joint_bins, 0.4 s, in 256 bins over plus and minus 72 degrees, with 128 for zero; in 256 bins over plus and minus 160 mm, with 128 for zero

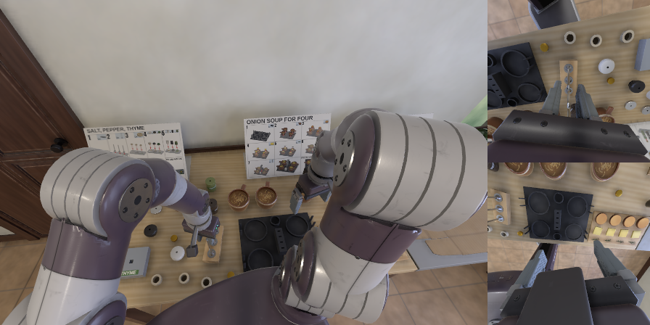R joints 38 -10 12 133 -1 44 -38, 239 -333 1173, 0 -1 -100, 0 -100 1, 94. L joints -40 23 16 118 0 23 3, 311 -22 1040, 0 0 -100, 60 80 0, 30. Torso joints 830. Base. Head -22 48. Camera 14 -31 1704, 62 -26 -74, -38 -92 0

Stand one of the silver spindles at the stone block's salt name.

128 128 128 128 128 128 128 255 129 136 133 125 130 117 126 81 128 128 128 128 128 128
